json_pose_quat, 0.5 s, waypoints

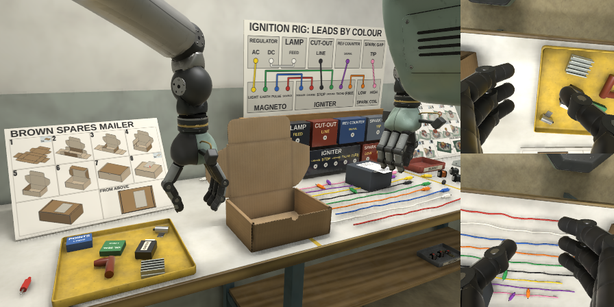R 375 -233 178, 0 0 -100, -18 98 0, 45, tips 0 -32 145, 23 31 147, 0 31 147, -23 31 147. L 395 322 155, 1 0 -100, 0 100 0, 49, tips 0 34 145, 23 -33 146, 0 -33 146, -23 -33 147. Base. Camera -200 496 416, 89 -38 -25, -39 -92 -1
{"right": {"position": [0.375, -0.233, 0.178], "rotation": [0.002, 0.091, -0.996, 0.001], "gripper": 0.045, "thumb": [0.000, -0.032, 0.145], "index": [0.023, 0.031, 0.147], "middle": [0.000, 0.031, 0.147], "ring": [-0.023, 0.031, 0.147]}, "left": {"position": [0.395, 0.322, 0.155], "rotation": [0.003, -0.002, 1.000, 0.001], "gripper": 0.049, "thumb": [0.000, 0.034, 0.145], "index": [0.023, -0.033, 0.146], "middle": [0.000, -0.033, 0.146], "ring": [-0.023, -0.033, 0.147]}, "base": [0.000, 0.000, 0.000]}

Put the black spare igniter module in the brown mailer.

{"right": {"position": [0.375, -0.232, 0.178], "index": [0.023, 0.030, 0.147]}, "left": {"position": [0.395, 0.323, 0.155], "gripper": 0.050, "index": [0.023, -0.033, 0.147], "middle": [0.000, -0.032, 0.147]}, "base": [0.023, 0.058, 0.005]}
